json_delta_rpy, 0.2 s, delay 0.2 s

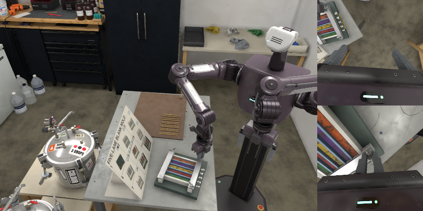R 426 -145 81, 0 1 -100, -98 20 0, 14. L 512 123 404, 0 0 -100, 0 100 0, 110. Base. Camera 1259 277 1162, -59 -51 -62, -65 76 -1

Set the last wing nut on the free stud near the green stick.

{"right": {"grip": 0.23}}
